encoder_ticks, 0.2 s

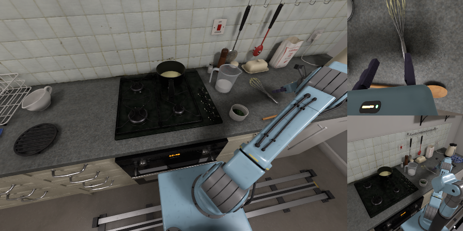R joints 62 53 -3 62 -114 -76 -77, 472 -556 93, 61 15 -78, 25 -97 0, 60. Torso joints 529. Base. Camera 13 170 597, 60 -11 -79, -19 -98 0
2754,2646,2019,2756,755,1188,1171,60,529,0,0,2048

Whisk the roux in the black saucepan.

2766,2615,2019,2734,758,1130,1223,70,529,0,0,2048
